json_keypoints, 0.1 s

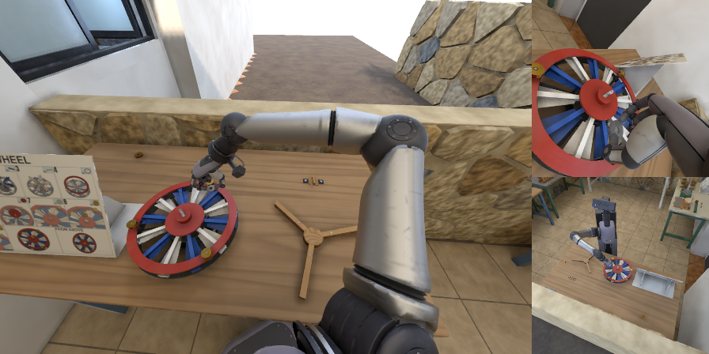R 484 -37 157, -1 -2 -100, 32 95 -2, 12, tips 14 22 91, 14 55 92, 5 38 53, -8 36 47. Base. Head -26 46. Camera 124 -36 541, 63 -30 -72, -43 -90 0
{"arm": {"points": [485.5, -34.1, 276.8, 479.0, -51.8, 157.2, 489.4, -21.3, 156.4], "thumb": [14.2, 21.5, 90.9], "index": [14.4, 55.1, 92.0], "middle": [5.2, 37.8, 53.0], "ring": [-8.3, 36.3, 47.2]}, "base": [0.0, 0.0, 0.000], "head": [-0.448, 0.798]}

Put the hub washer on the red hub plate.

{"arm": {"points": [484.2, 34.6, 270.2, 480.5, 23.6, 150.3, 486.2, 42.7, 150.1], "thumb": [13.8, 25.3, 88.7], "index": [15.5, 48.9, 89.0], "middle": [5.3, 37.8, 52.9], "ring": [-8.2, 36.3, 47.2]}, "base": [0.0, -0.2, 0.000], "head": [-0.447, 0.798]}
